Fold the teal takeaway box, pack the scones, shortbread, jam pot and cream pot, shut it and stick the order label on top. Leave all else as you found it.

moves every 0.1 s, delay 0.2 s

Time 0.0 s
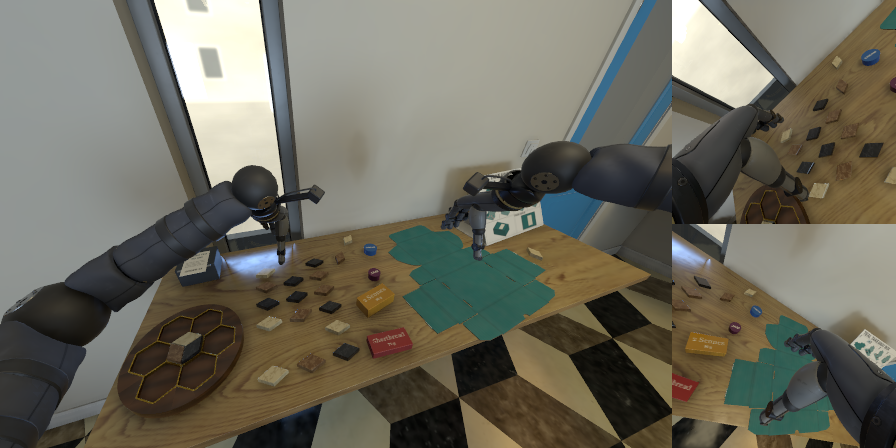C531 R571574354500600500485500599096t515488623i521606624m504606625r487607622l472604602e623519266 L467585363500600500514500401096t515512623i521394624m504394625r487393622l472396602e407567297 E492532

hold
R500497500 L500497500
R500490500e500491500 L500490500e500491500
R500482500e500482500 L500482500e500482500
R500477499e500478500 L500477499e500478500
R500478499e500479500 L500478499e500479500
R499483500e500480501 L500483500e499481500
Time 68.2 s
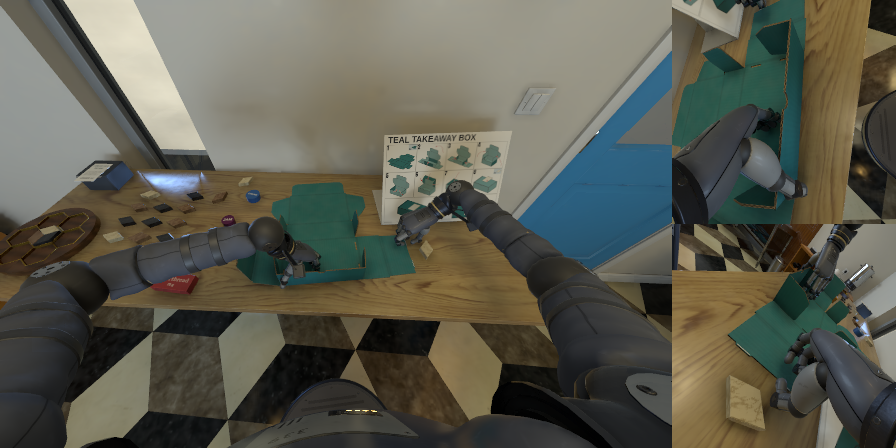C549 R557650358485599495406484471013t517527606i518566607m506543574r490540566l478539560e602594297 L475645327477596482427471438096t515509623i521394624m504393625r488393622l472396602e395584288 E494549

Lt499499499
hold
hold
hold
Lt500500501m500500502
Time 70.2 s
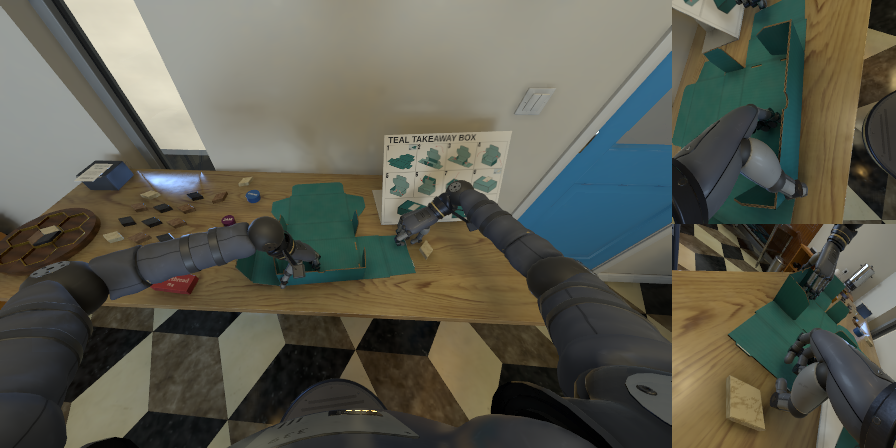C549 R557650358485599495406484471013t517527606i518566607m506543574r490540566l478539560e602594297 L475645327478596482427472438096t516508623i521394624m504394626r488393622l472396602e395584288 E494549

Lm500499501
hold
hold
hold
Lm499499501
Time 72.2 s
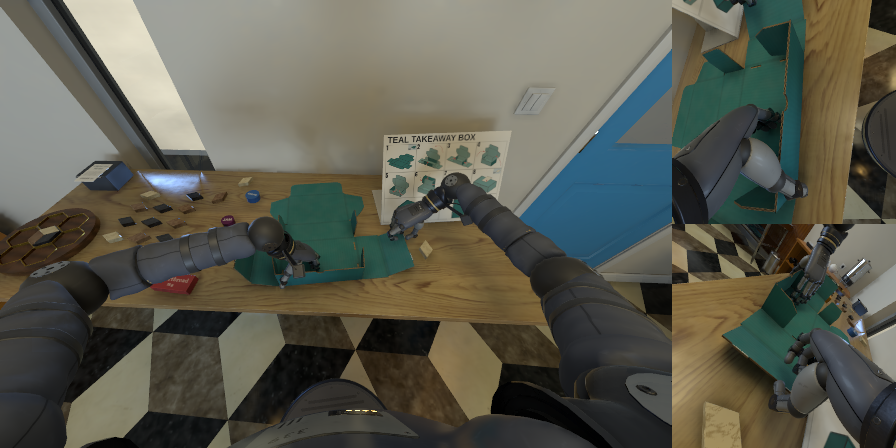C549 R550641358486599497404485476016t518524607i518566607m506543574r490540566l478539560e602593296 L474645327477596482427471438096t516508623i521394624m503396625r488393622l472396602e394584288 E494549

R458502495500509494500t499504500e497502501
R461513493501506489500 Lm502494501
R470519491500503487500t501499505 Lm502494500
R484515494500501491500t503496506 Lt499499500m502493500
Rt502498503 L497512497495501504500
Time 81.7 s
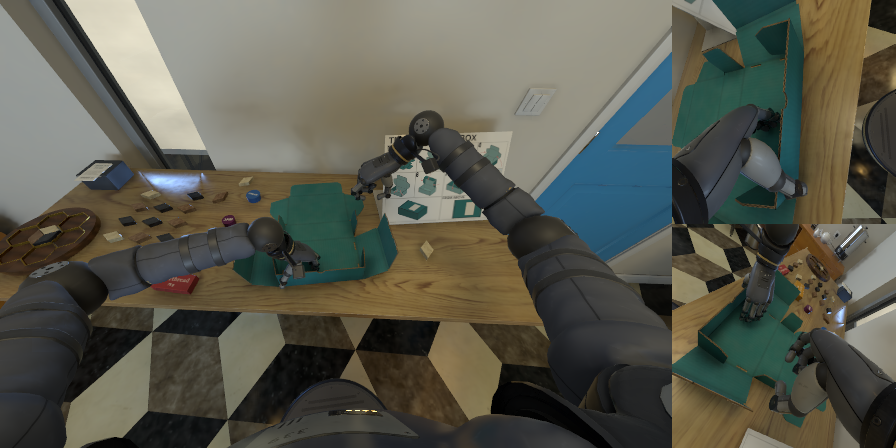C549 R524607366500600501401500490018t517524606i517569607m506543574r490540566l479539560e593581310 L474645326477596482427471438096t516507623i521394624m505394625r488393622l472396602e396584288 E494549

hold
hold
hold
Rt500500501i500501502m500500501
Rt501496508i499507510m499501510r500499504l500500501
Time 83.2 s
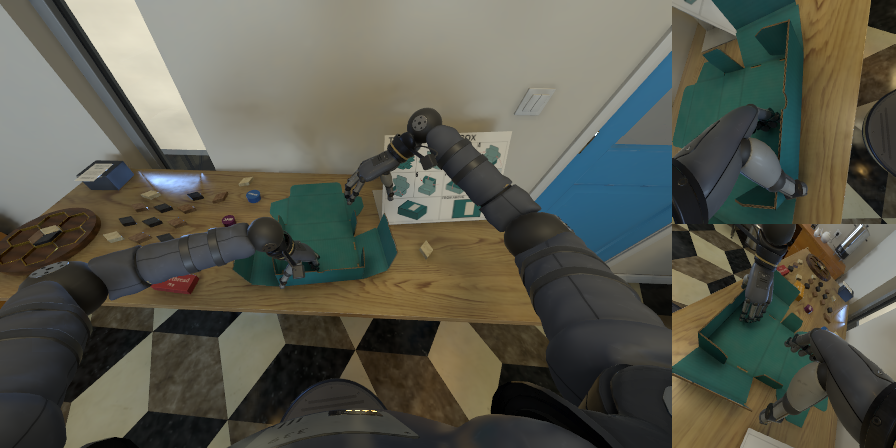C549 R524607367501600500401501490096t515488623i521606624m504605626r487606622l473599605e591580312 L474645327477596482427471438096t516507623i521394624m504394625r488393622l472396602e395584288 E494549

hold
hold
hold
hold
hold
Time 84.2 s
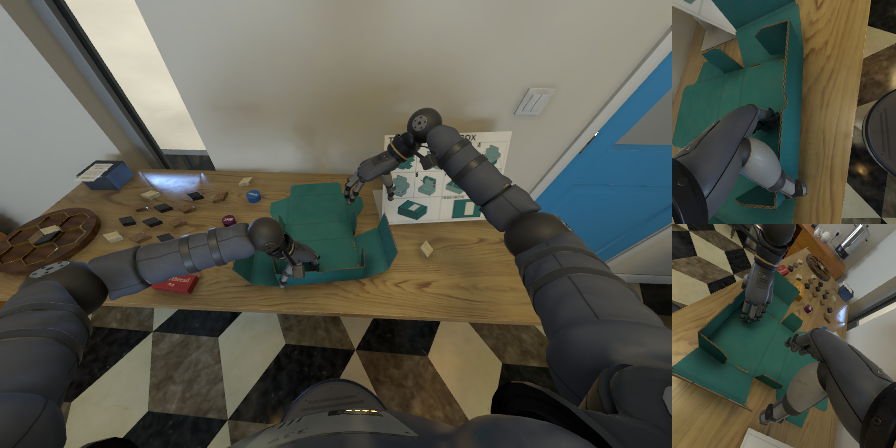C549 R524607367501600500401501490096t515488623i521606624m504606626r487607621l472603603e591580312 L474645327477596482427471438096t516507623i521394624m504393625r488393622l472396602e395584288 E494549

hold
hold
Lm501484498
hold
hold
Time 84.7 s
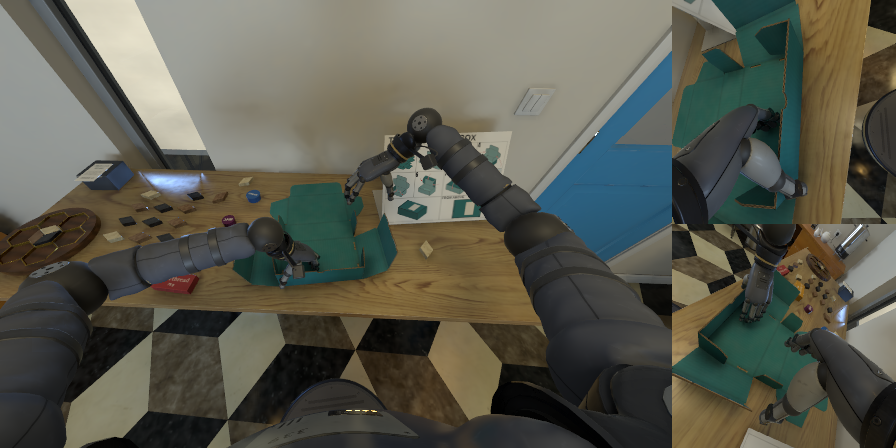C549 R524607367501600500401501490096t515488623i521606624m504606626r487607621l472603603e591580312 L474645327477596482427471438096t516507623i521394624m504394625r488393622l472396602e395584288 E494549

hold
hold
hold
hold
hold
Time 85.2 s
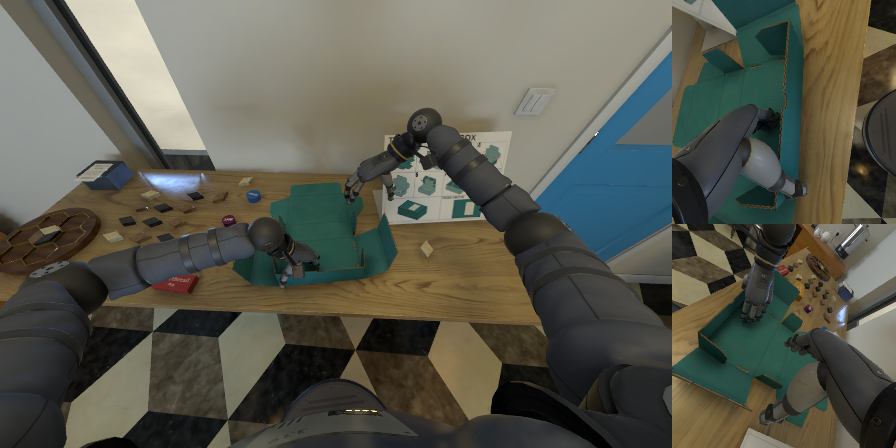C549 R524607367501600500401501490096t515488623i521606624m504606626r487607621l472603603e591580312 L474645327477596482427471438096t516507623i521394624m504394625r488393622l472396602e395584288 E494549

hold
hold
hold
Lm501483497
hold
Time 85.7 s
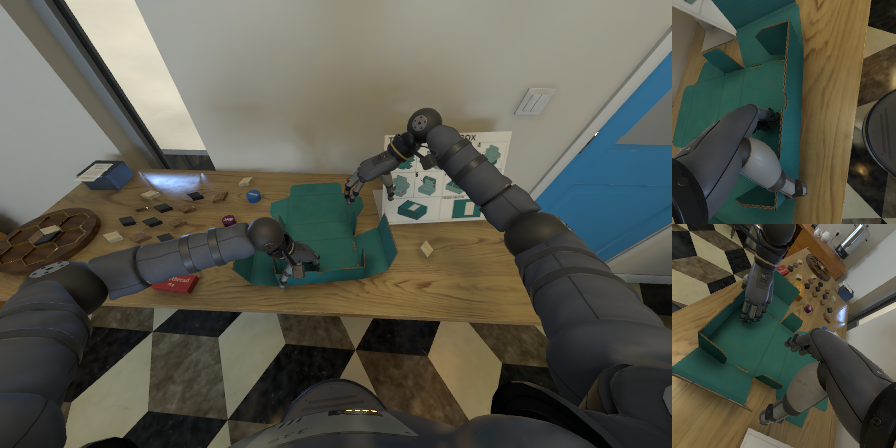C549 R524607367501600500401501490096t515488623i521606624m504606626r487607621l472603603e591580312 L474645327477596482427471438096t516507623i521394624m504394625r488393622l472396602e395584288 E494549

hold
hold
hold
hold
hold
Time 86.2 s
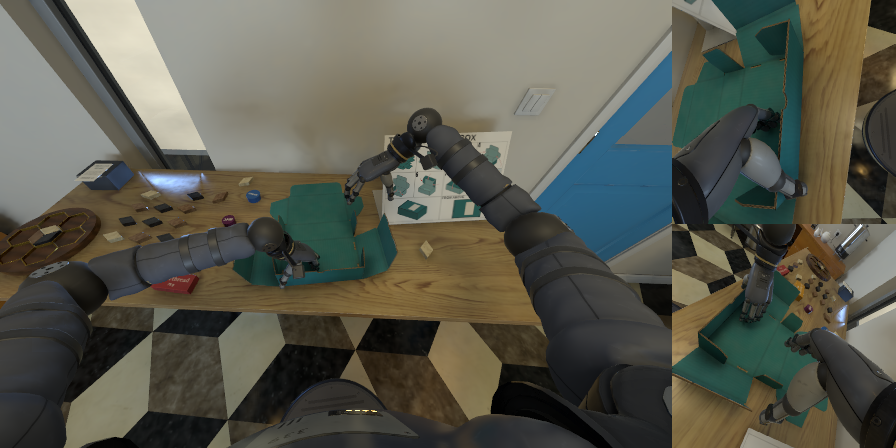C549 R524607367501600500401501490096t515488623i521606624m504606626r487607621l472603603e591580312 L474645327477596482427471438096t516507623i521394624m504394625r488393622l472396602e395584288 E494549

Lm502483496
hold
hold
Lm501483497
hold
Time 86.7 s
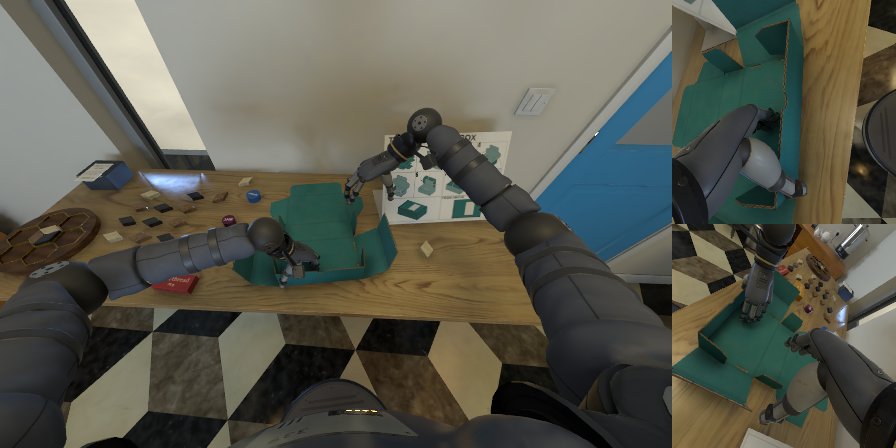C549 R524607367501600500401501490096t515488623i521606624m504606626r487607621l472603603e591580312 L474645327477596482427471438096t516507623i521394624m504394625r488393622l472396602e395584288 E494549

hold
hold
hold
hold
hold
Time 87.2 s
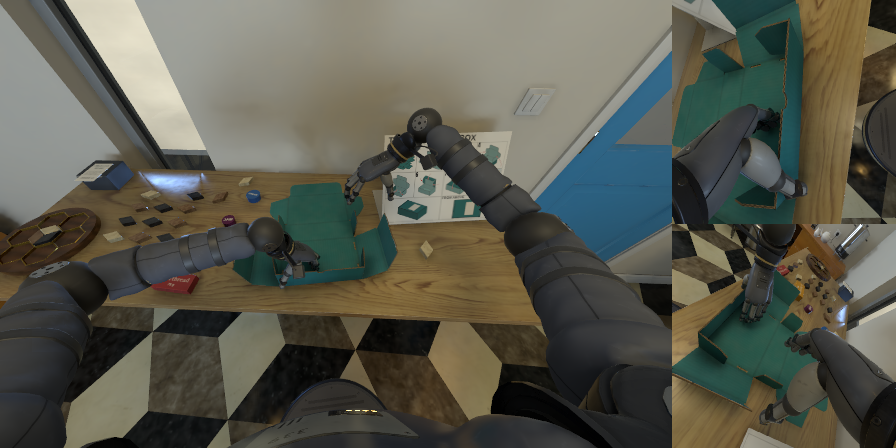C549 R524607367501600500401501490096t515488623i521606624m504606626r487607621l472603603e591580312 L474645327477596482427471438096t516507623i521394624m504393625r488393622l472396602e395584288 E494549

hold
hold
hold
hold
hold
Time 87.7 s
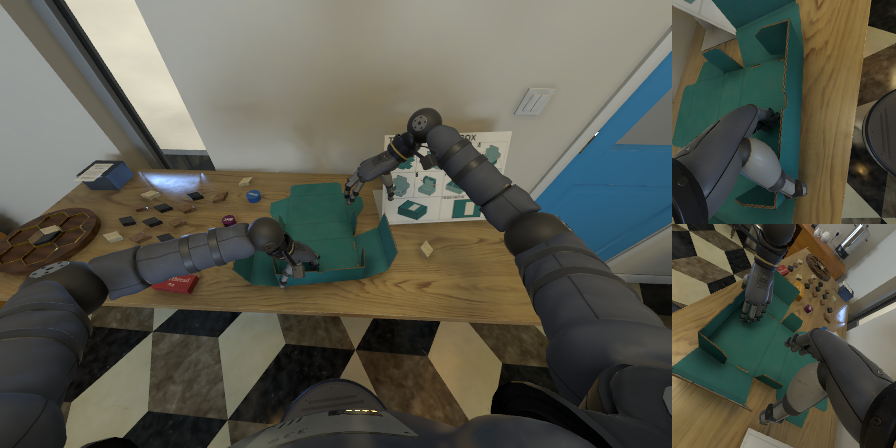C549 R524607367501600500401501490096t515488623i521606624m504606626r487607621l472603603e591580312 L474645327477596482427471438096t516507623i521394624m504393625r488393622l472396602e395584288 E494549

Lm501484498
hold
hold
hold
Lm500484497
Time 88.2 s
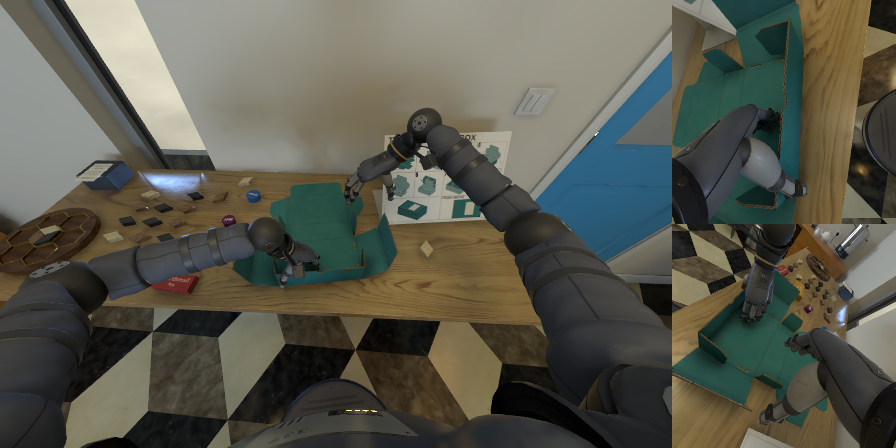C549 R524607367501600500401501490096t515488623i521606624m504606626r487607621l472603603e591580312 L474645327477596482427471438096t516507623i521394624m504394625r488393622l472396602e395584288 E494549

hold
hold
hold
Lm501483497
hold
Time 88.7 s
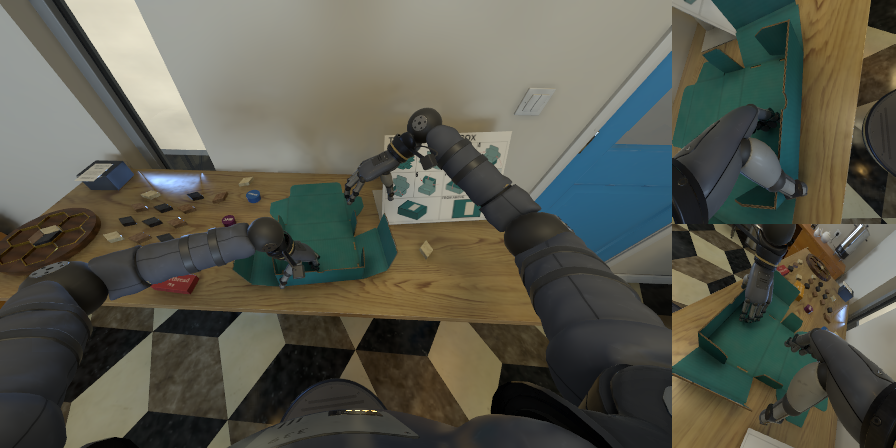C549 R524607367501600500401501490096t515488623i521606624m504606626r487607621l472603603e591580312 L474645327477596482427471438096t516507623i521394624m504394625r488393622l472396602e395584288 E494549

hold
hold
hold
hold
hold
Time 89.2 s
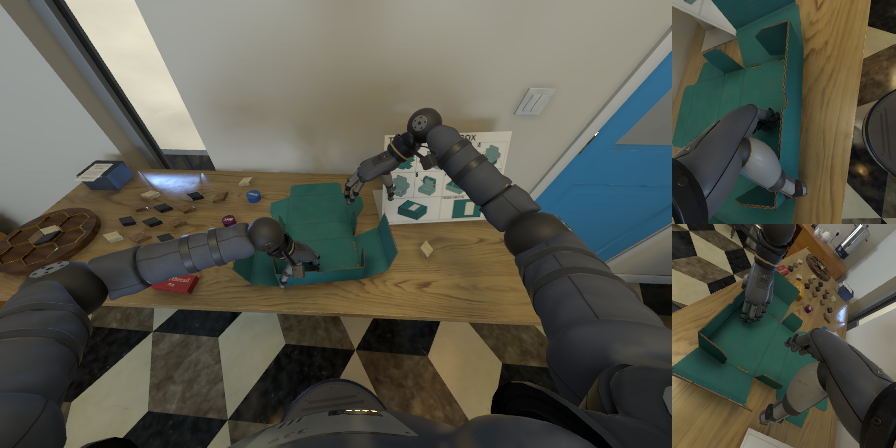C549 R524607367501600500401501490096t515488623i521606624m504606626r487607621l472603603e591580312 L474645327477596482427471438096t516507623i521394624m504394625r488393622l472396602e395584288 E494549

hold
hold
hold
hold
hold
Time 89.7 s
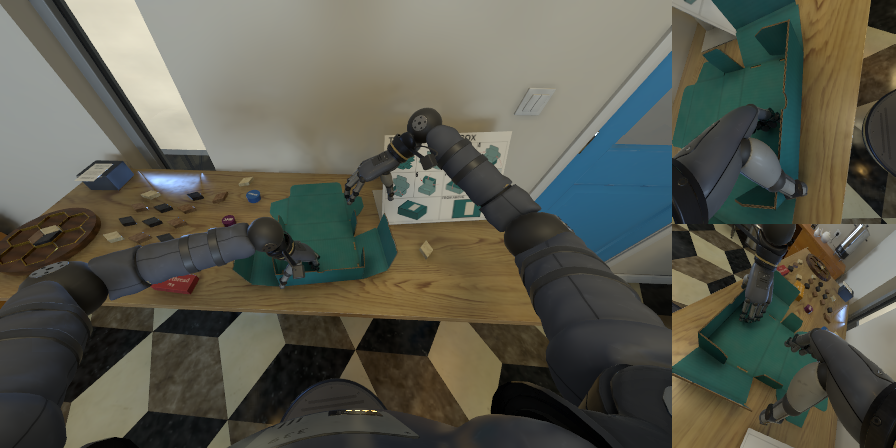C549 R524607367501600500401501490096t515488623i521606624m504606626r487607621l472603603e591580312 L474645327477596482427471438096t516507623i521394624m504394625r488393622l472396602e395584288 E494549

Lt501500500
hold
hold
hold
Lt499500500m501482496
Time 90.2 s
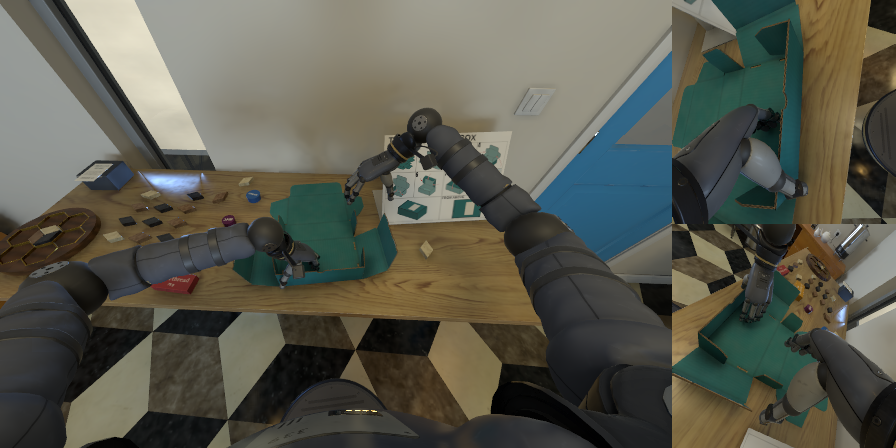C549 R524607367501600500401501490096t515488623i521606624m504606626r487607621l472603603e591580312 L474645327477596482427471438096t517507623i521394624m504394625r488393622l472396602e395584288 E494549

hold
hold
hold
R494515510t500511502i500495502m500496500r500494500l500496502
R488530517498500500500
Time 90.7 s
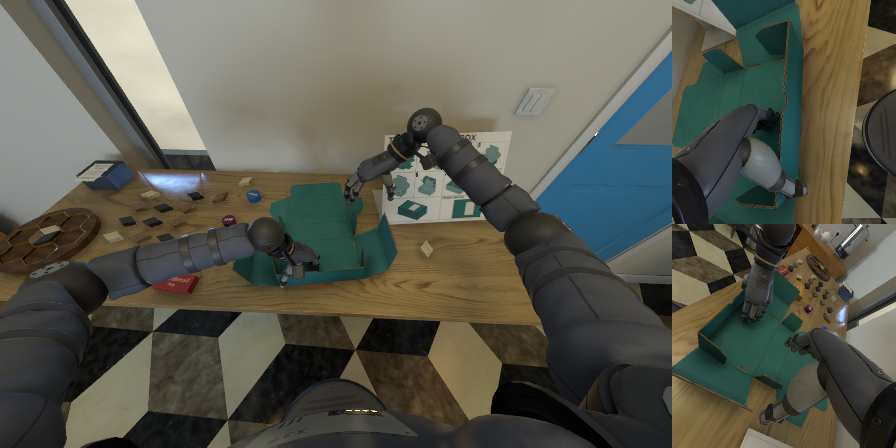C549 R524607367501600500401501490096t515488623i521606624m504606626r487607621l472603603e591580312 L474645327477596482427471438096t516507623i521394624m504393625r488393622l472396602e395584288 E494549

R483541522i500495501m500496500r500494500l500495502 Lt499500500
R482544523498500500500t500505500i500496500m500496500r500494500l499495502
R487539517t500504500i500496500m500495500r500494500l499495502e477506506 Lm502483497
R494532511t500504500i501497500m500495500r500494500l499494502e487505502 L498513498495500504500t499499500
R499528506t500505500i501496500m500495500r500494500l500496500 L498514498
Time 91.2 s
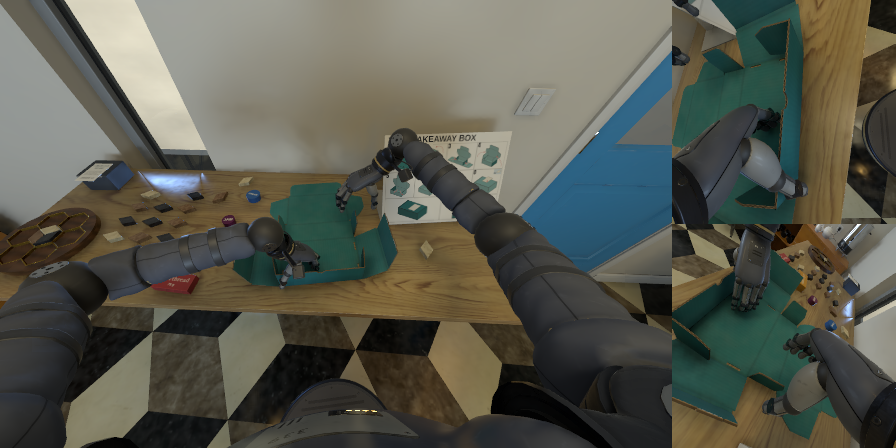C549 R517624375501600497401500490084t515500625i520598626m504600625r487597621l473592608e580584315 L474645327477596482427471438096t516508623i521394624m504393625r488393622l472396602e395584288 E494549

R500527503m500495500r500494500l500498500 L498514498494500504500m501483497
R500526503t500504500i500497500m500495500r500494500l499501499 Lt499500500
R499523503t500504500i500496500m500495500r500494500l499503498 L497515498494500503500m500483497
R500515503m500495500r500494500l499503498
Rt500504500i500497500m500495500r500495500l499505498 L497515498494500504500
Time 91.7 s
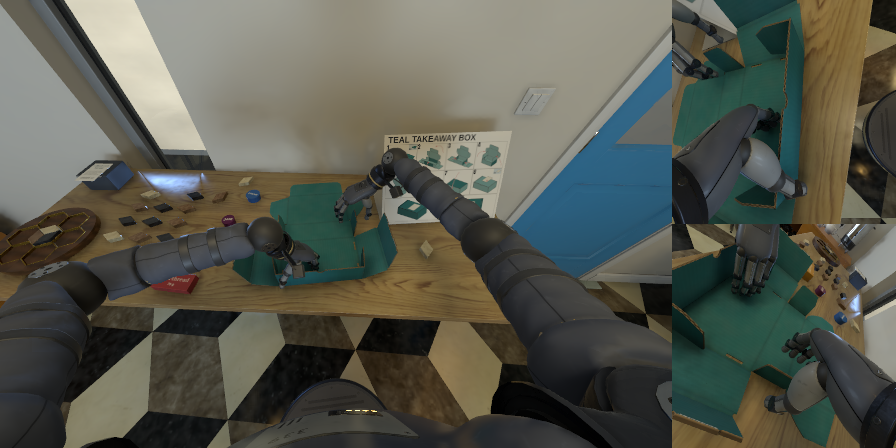C549 R515638376501600497401500490071t515506625i521593626m504592625r487588621l473582611e574587315 L474645327477596482428471437096t516507623i521394624m505393625r488393622l472396602e395584288 E494549

Rt499504500i500496500m500495500r500495500l499508498
Rm500495500r500495500
Rt500504500i500496500m500495500r500495500 Lm499484497
Rt500504500i500496500m500495500r500495500
Ri500496500m500495500r500495500
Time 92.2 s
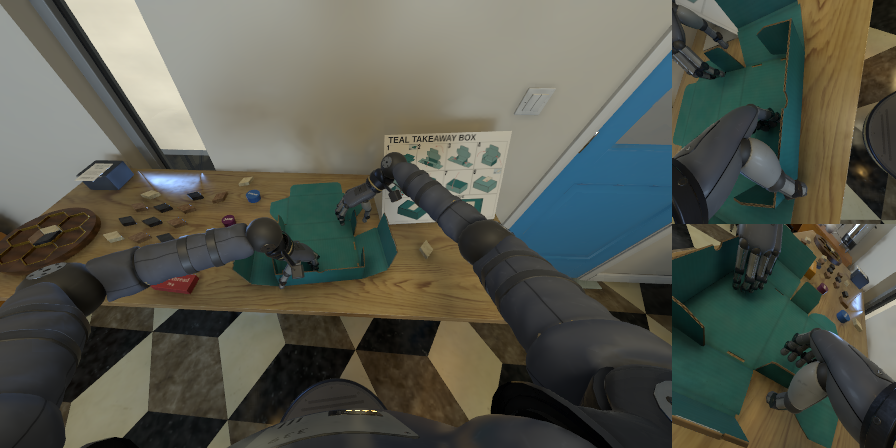C549 R515640377501600497401500490058t515512625i521587626m504584625r487579621l472589609e573588315 L474645327478596482428472437096t515507623i521394624m505393625r488393622l472396602e394584287 E494549

Rt500504500i500496500m500495500r500495500
Rt500504500i500495500m500495500r500496500
Ri500496500m500495500r500496500 Lm499485498
Rt500504500i500495500m500495500r500496500
Rt500504500i500495500m500495500r500496500 Lt500500501
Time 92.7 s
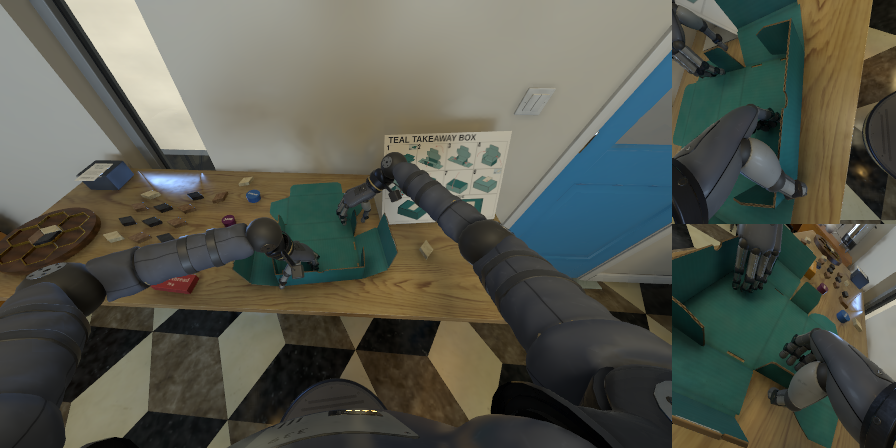C549 R515640377501600497401500490045t515518625i521580626m504576625r488572621l472590609e573588315 L474645327478596482428472437096t515507623i521394624m504393625r488393622l472396602e394584287 E494549

Rt500504500i500494500m500495500r500496500
Rt500504500i500494500m500495500r500496500 Lt501499500m498485498
Rt500504500i500494500m500495500r500496500 Lt500499499
Rt500504500i500494500m500494500r500496500 Lt500500499
Rt500505500i500494500m500494500r500496500
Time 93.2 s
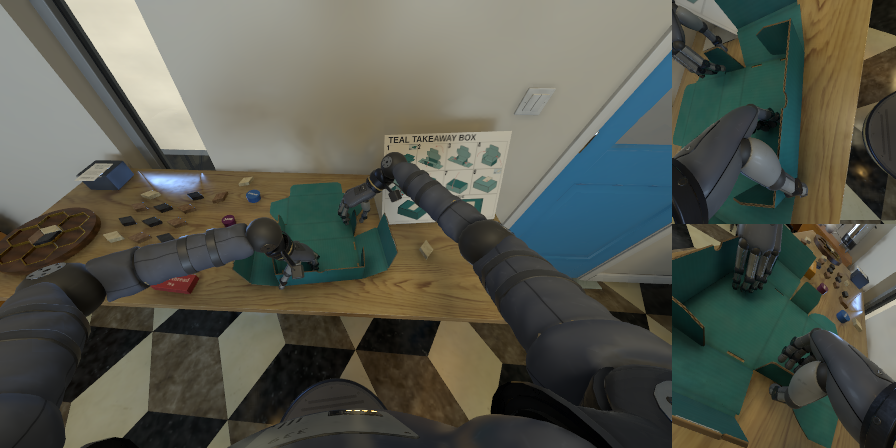C549 R515640377501600497401500490031t515523625i521571626m504568626r488565621l472590609e573588315 L474645327478596482428472437096t516507624i521394624m504393625r488393622l472396602e394584287 E494549

Rt500505500i500493500m500494500r500496500 Lm499485498
Rt500505500i500493500m500494500r500496500
Rt500505500i500493500m500494500r500496500 Lm499486498
Rt500505500i500493500m500494500r500496500
Rt500505500i500493500m500494500r500496500
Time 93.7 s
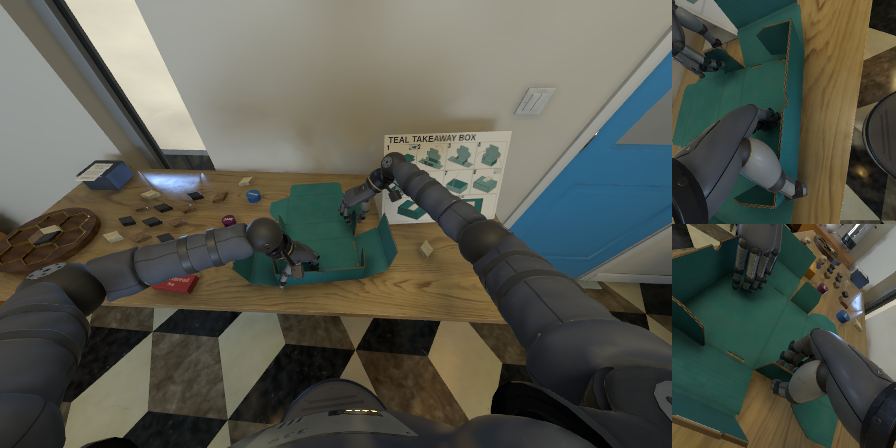C549 R515640377501600497401500490014t515530625i521561626m504558626r488559621l472590609e573588315 L474645327478596482428472437096t516508623i521394624m504393625r488393622l472396602e394584287 E494549

Rt499505499i500493499m500495499r500496500 Lt500499500
Rt499505499r500496500 Lt500499501
Rt500501499m500499499r500493500 Lm499486499
Rt501513495i499493497m500496498r500493500
Rt503525489i498486494m501492496l500499500
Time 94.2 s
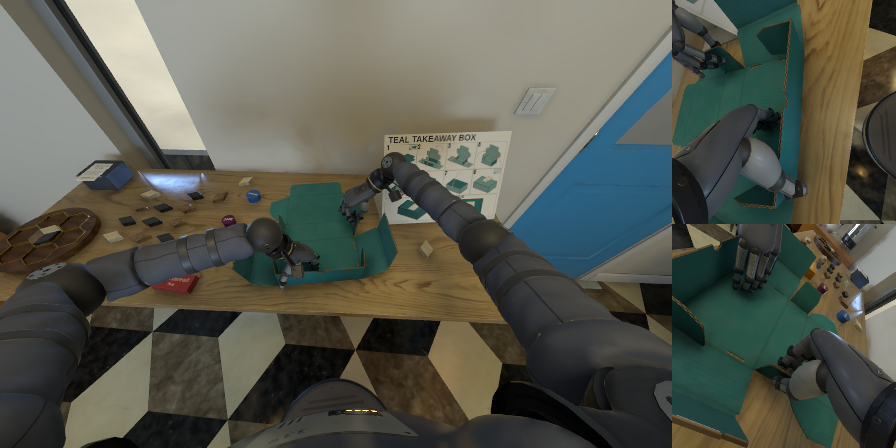C549 R515640377501600497401500490001t515536625i521552625m504552626r488553621l472590609e573588315 L474645327478596482428472437096t516507623i521394624m504393625r488393622l472396602e394584287 E494549

Rt504534484i498483492m501490495r501495497
Rt504532484r501493497l500498500
Rl501498501 Lt499500500
Rr501494497l501497501
Rr502493497l500498500 Lt499500499m498486498
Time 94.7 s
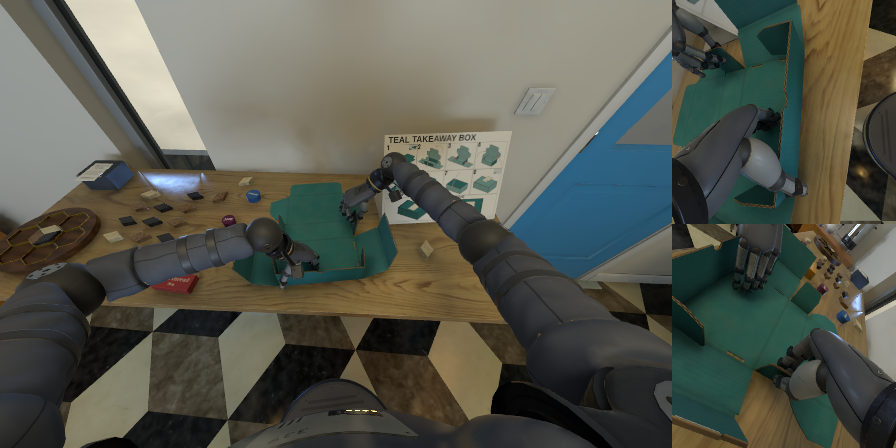C549 R515640377500600497401500490000t515538624i522550625m505551625r487550622l472588609e573588315 L474645327478596483428472437096t516507624i521394624m504393626r488393622l472396602e394584287 E494549

Rl501500500
Rl500501500 Lt499500500
hold
R500502502
R501501501502500500500 Lt500499500m499487497
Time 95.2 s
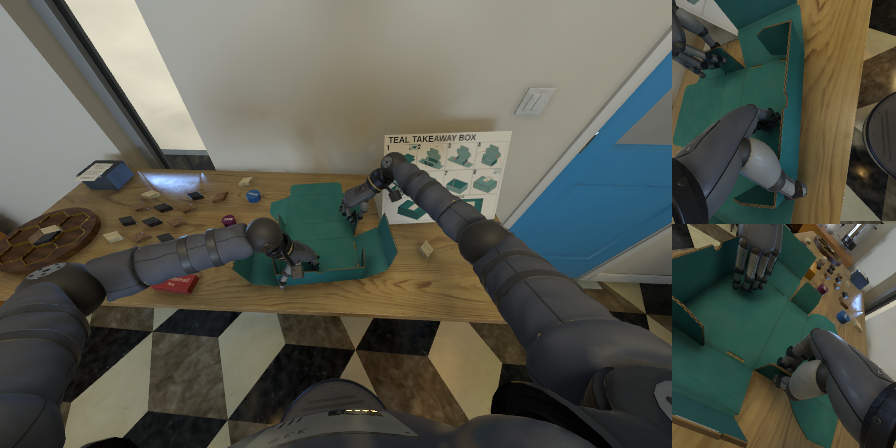C549 R515640377500600497401500489000t516538624i522550625m505551625r487550623l472588610e573588315 L474645327478596483428472437096t515508623i521394624m504393626r488393622l472396602e394584287 E494549

R501501499505500501500
R501501498506501501500t504531484r501492496l500501500
R501500497506501501500
R501501497506501500500 Lm498487499
R501501497506500500500r502491495
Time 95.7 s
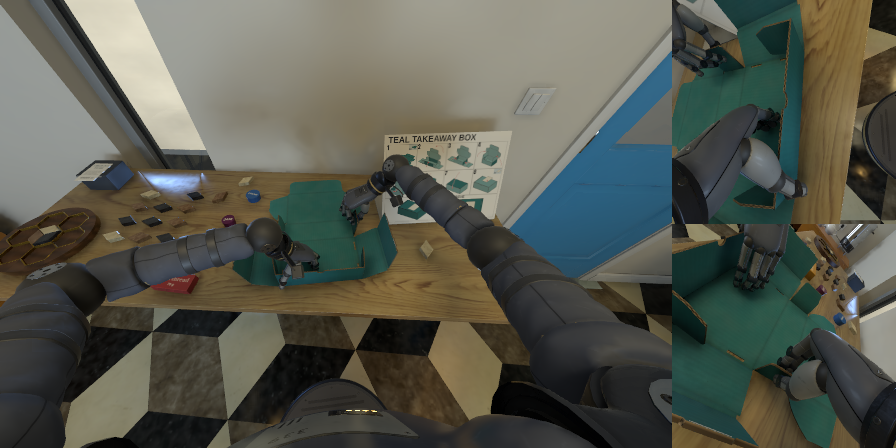C549 R515639375499600505401500489000t515538624i522550625m505551625r487550623l472588610e578590312 L474645327478596482428472437096t515508623i521394624m504393624r488393622l472396602e394584287 E494549

R501501497506500501500
R501501497506501501500
R500501496506501501500 Lt500499500
R501501496506500500500 Lm498487500
R501502496506500500500
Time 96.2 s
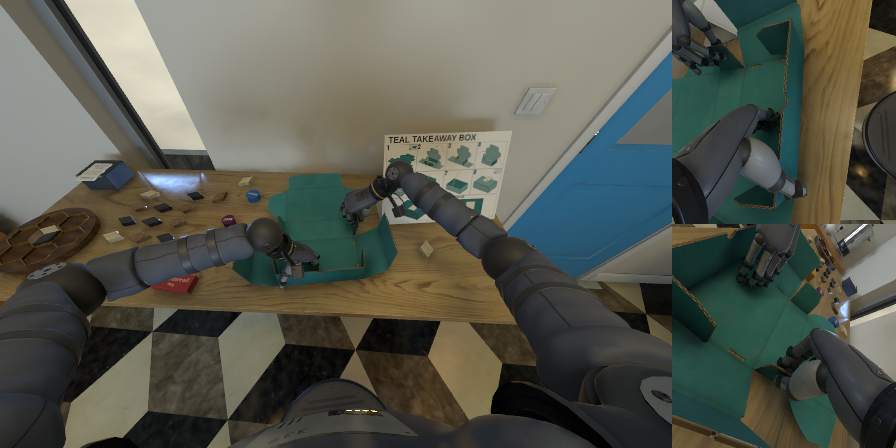C549 R516639374498598518401500490000t515538624i522550625m505550625r486549622l471588610e585593308 L474645326478596482428472437096t515508623i521394624m504393624r488393622l472396602e394584287 E494549

R501502496507501501500
R501502496506501501500
R501502496506500501500m500492496r503490495 Lt500500501
R500502495506500501500e512501492
R500503495506501500500
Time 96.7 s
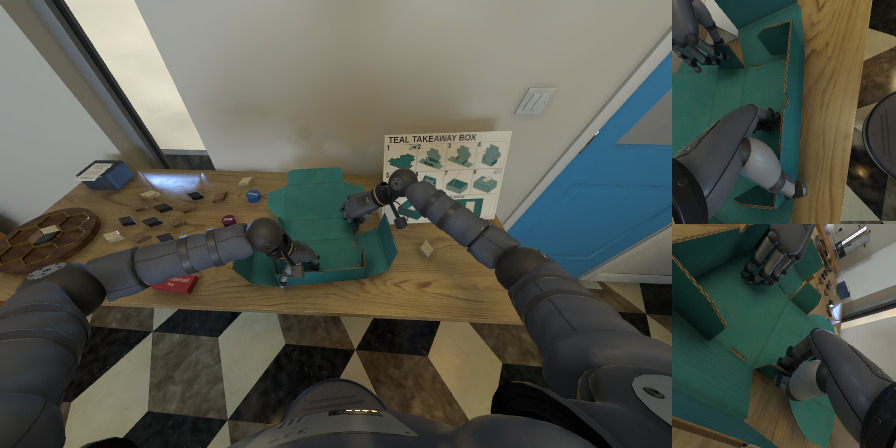C549 R516638372497595530401500490000t515538624i522550625m505550625r486549622l471588610e591596303 L474645327478596482427472437096t516507623i521394624m504394625r488393622l472396602e394584287 E494549

R501503496506501501500
R501504495506500501500
R501504495506500501500 Lt500500499
R501504495506500501500
R501505495506500501500 Lm499486498
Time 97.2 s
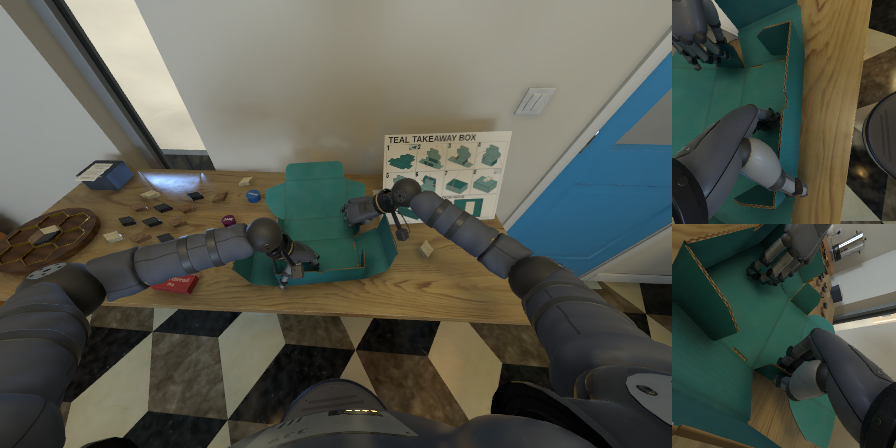C549 R516638370495590543401500489000t515538624i522550625m504550625r487549622l471588610e596597299 L474645327478596482427472437096t516508624i521394624m504394625r488393622l472396602e394584287 E494549

R500505495506500501500
R501505495506500501500
R501505495506501501500
R501506495505501501500 Lm498486498
R501506495505500501500
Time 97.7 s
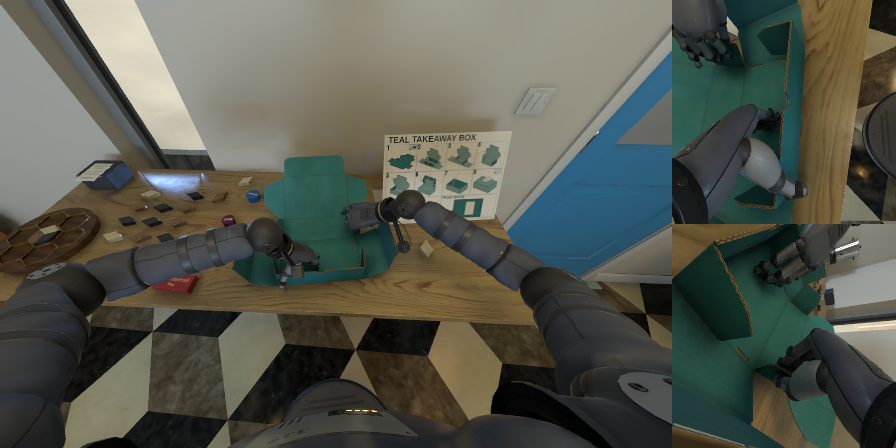C549 R516638368493584554401499489000t515538624i522550625m504550625r487549622l471588610e601598294 L474645327478596482428472437096t516508623i521394624m504394625r488393622l472396602e394584287 E494549

R501507495506500501500 Lt499500500
R500507495506500501500t505531484m501493496r502489494
R501507495505500501500
R501508495505500501500
R501508494505500501500r504488493
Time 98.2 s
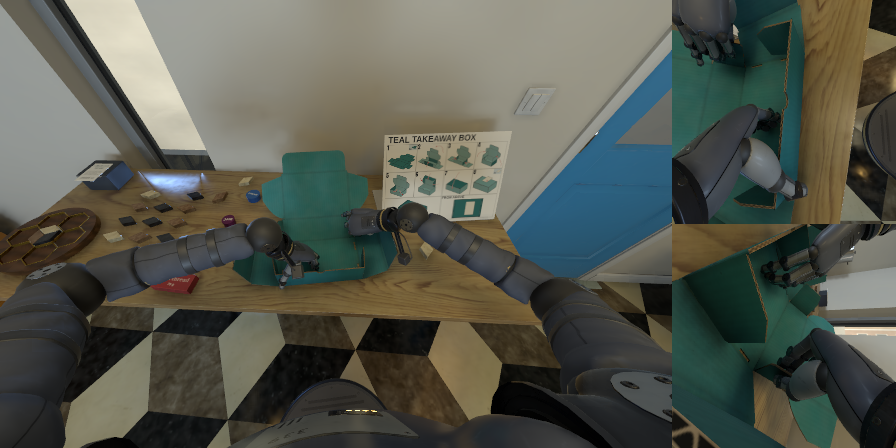C549 R516638366492576564401499488000t515537624i522549625m504550625r486549622l471588610e604600290 L474645327478596482428472437096t516508623i521394624m504394625r488393622l472396602e394584287 E494549

R501510492505500501500
R501513487505500501500
R502517483504500501500
R503520485501501500500t508533484i498487493m500495498r505488494
R502522489499502498500
